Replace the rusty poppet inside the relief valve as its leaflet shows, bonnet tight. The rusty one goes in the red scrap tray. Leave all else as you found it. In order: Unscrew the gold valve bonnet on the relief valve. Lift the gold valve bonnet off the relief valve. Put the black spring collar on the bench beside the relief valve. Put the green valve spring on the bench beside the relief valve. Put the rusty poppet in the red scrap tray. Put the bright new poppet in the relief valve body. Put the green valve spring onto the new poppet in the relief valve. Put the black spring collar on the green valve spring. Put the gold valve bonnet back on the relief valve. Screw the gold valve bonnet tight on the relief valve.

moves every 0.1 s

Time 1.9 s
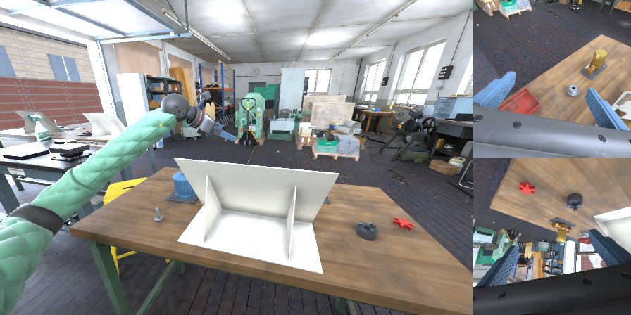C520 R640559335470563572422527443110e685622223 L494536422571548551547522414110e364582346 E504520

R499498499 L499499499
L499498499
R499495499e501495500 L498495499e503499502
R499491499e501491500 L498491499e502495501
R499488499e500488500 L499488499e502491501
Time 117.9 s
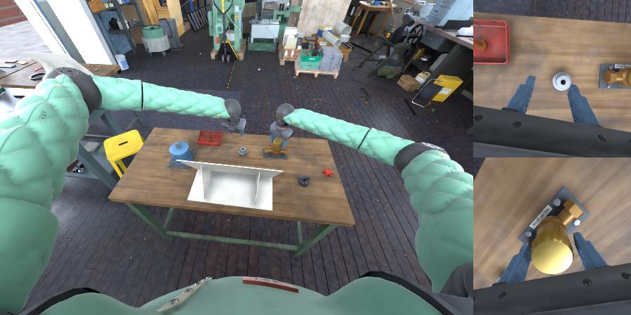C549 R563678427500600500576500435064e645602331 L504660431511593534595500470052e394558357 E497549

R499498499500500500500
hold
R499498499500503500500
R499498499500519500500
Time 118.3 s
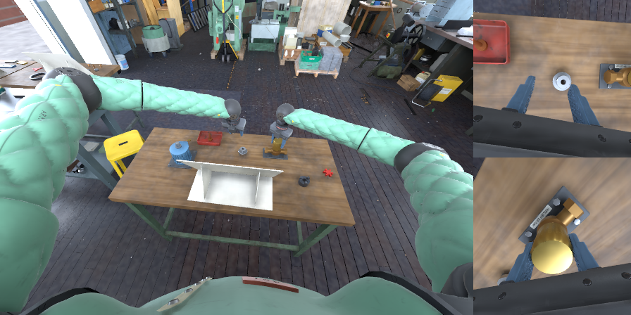C549 R563678427500600500572500431052e645602331 L504660431511593534595500470052e394558357 E497549

R499498499500536500500
R499498499500543500500
R499498499500544500500
R499498499500545500500
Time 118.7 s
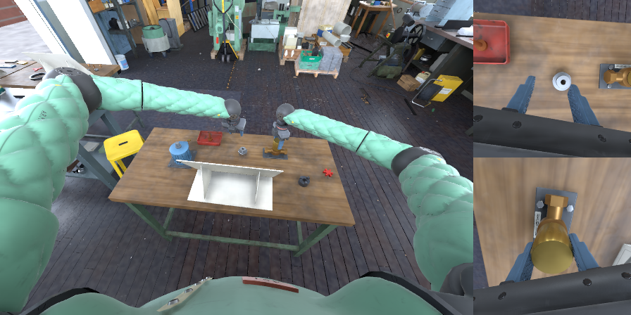C549 R563678427500600500516500401052e644606330 L504660431511593534595500470052e394558357 E497549

R499498499500545500500
R499498499500545500500
R499498499500546500500e488516500
R499498499500546500500
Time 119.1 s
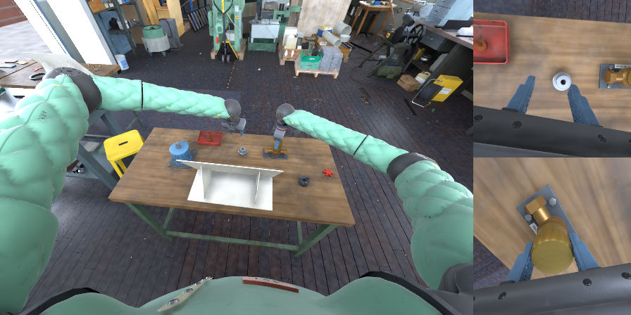C549 R563678427500600500449500414052e643611328 L504660431511593534595500470052e394558357 E497549

R499498499500544500500
R499499499500539500500
R499499499500535500500
R499499499500534500500
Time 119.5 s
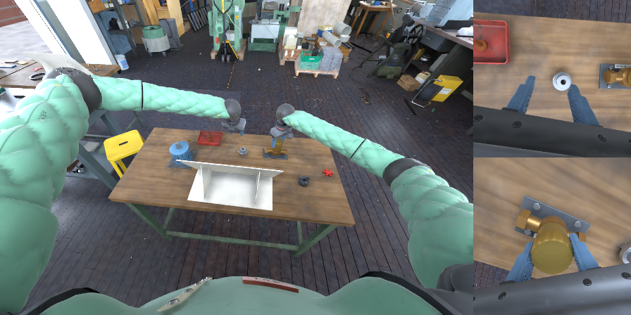C549 R563678427500600500410500456052e641615326 L504660431511593534595500470052e394558357 E497549

R499499499500533500500
R499499499500533500500
R499499499500532500500
R499498499500493500500
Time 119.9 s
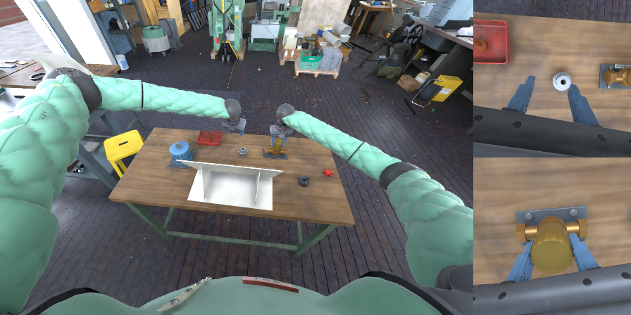C549 R563678427500600500400500496052e640619325 L504660431511593534595500470052e394558357 E497549

hold
hold
hold
hold
R499498498500508500500
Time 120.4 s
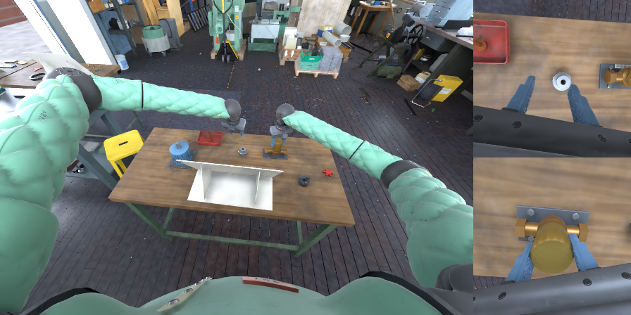C549 R563678427500600500402500480052e640617326 L504660431511593534595500470052e394558357 E497549

R499498498500518500500
R499498498500523500500
R499498498500522500500
R499498499500521500500
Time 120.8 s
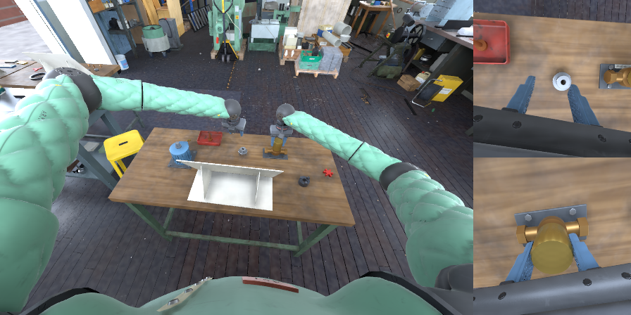C549 R563678426500600500400500506053e640619325 L504660431511593534595500470052e394558357 E497549

R499498499500518500500
R499498500500511500500
hold
hold
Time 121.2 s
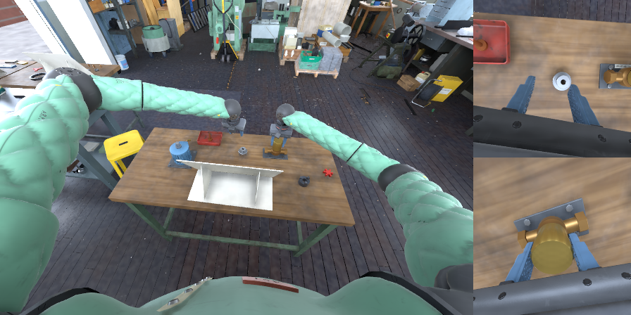C549 R563678427500600500402500521053e639621325 L504660431511593534595500470052e394558358 E497549

hold
R499498499500505500500
R499498499500508500500
R499498499500508500500
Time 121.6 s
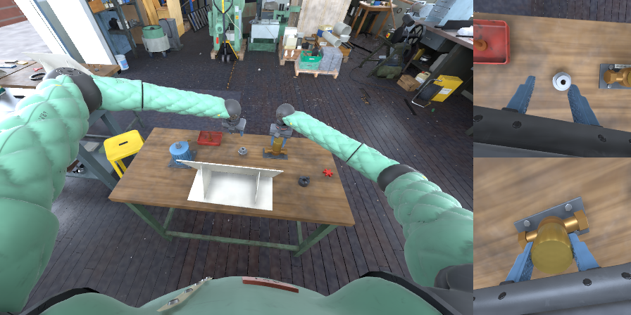C549 R563678427500600500404500526053e639621324 L504660431511593534595500470052e394559357 E497549

R499498499500507500500
hold
hold
R499498499501505499500
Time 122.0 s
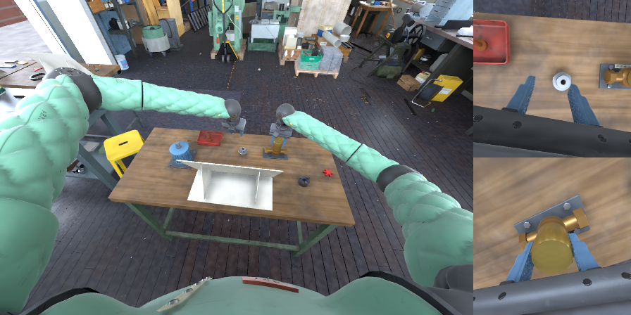C549 R563678427500600500405500531052e638621324 L504660431511593534595500470052e394558357 E497549

R499498499501509499500
R499498498500510500500
R499498499500509500500
R499498499500507500500
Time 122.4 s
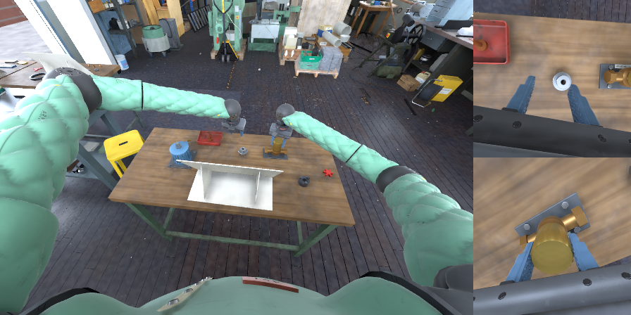C549 R563678427500600500408500540052e638622324 L504660431511593534595500470052e394558357 E497549

hold
hold
R499498499500504500533
hold
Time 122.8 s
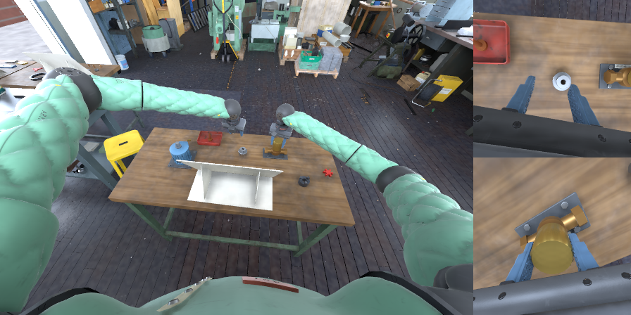C549 R563678427500600500409500541054e638622324 L504660431511593534595500470052e394558357 E497549

hold
hold
hold
hold
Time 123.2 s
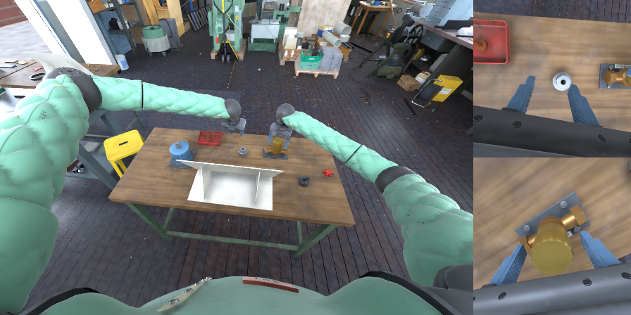C549 R563678427500600500410500544085e638622324 L504660431511593534595500470052e394558357 E497549

R500497499
R500490499
R499480499
R499472499501500499500
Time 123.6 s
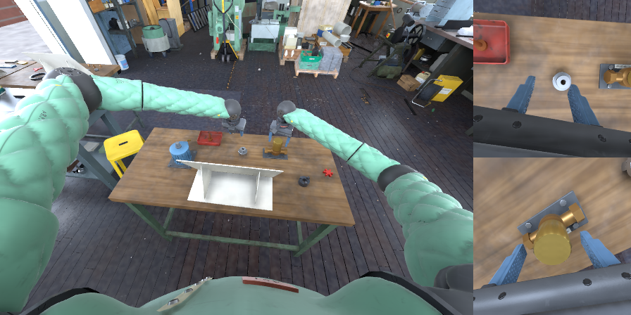C549 R563673427500600500410500544085e639621324 L504660431511593534595500470052e394558357 E497549

R498468497502500499500
R498467492508500500500
R499468485514500500500
R500473475516500500500
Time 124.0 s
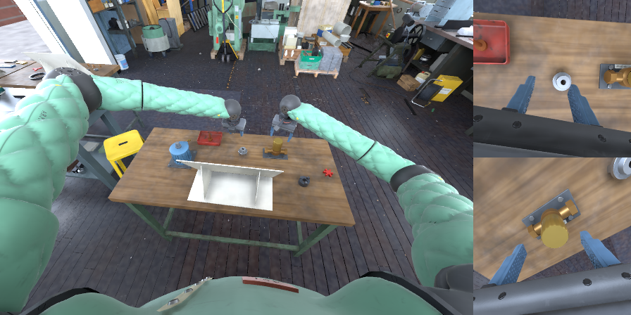C549 R563659422501599515410494544085e646617321 L504660431511593534595500470052e394558357 E497549

R499481469516500500500
R499489471512500500500
R499493478508500500500
R498496489
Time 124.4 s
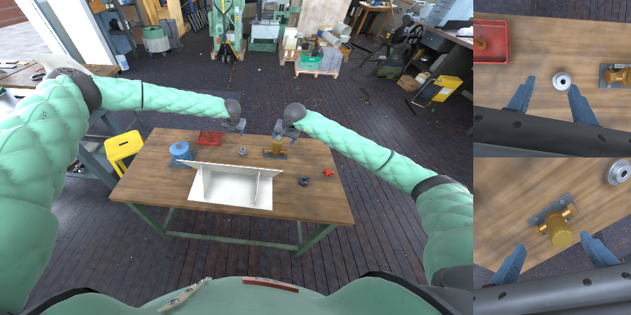C549 R563655412501595531410487542085e655617312 L504660432511593534595500470052e394559358 E497549

R498499496501499500500
hold
R499499499500500500500
hold
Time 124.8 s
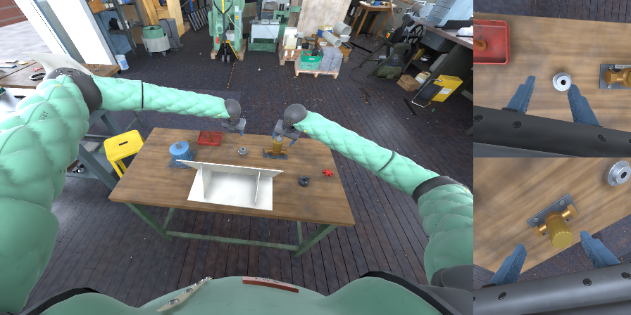C549 R563656412501595531410487541085e656617310 L504660431511593534595500470052e394559357 E497549

hold
hold
hold
hold
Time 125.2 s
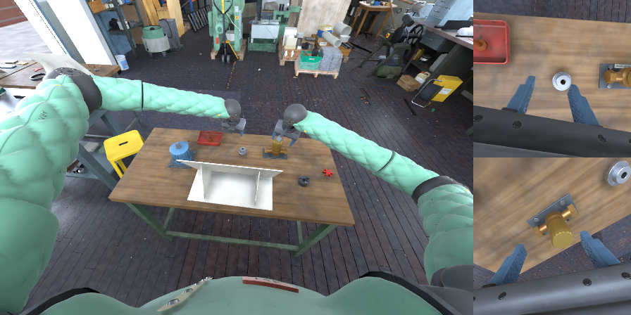C549 R563655412501595531410487541085e656617310 L504660432511593534595500470052e394559358 E497549

hold
hold
hold
hold
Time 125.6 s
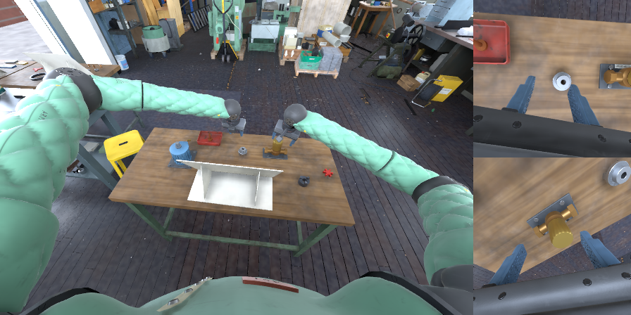C549 R563655412501595531410487541085e656617310 L504660431511593534595500470052e394559358 E497549

hold
hold
hold
hold
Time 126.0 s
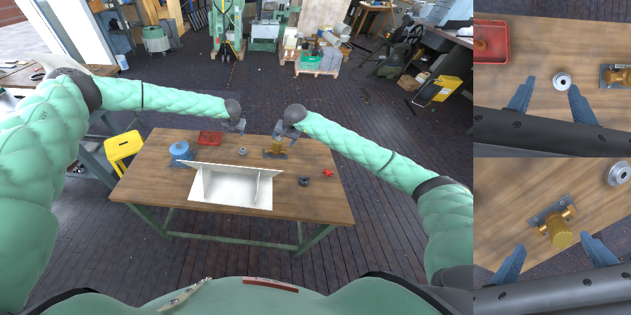C549 R563655412501595531410487541085e656617310 L504660431511593534595500470052e394559358 E497549

done
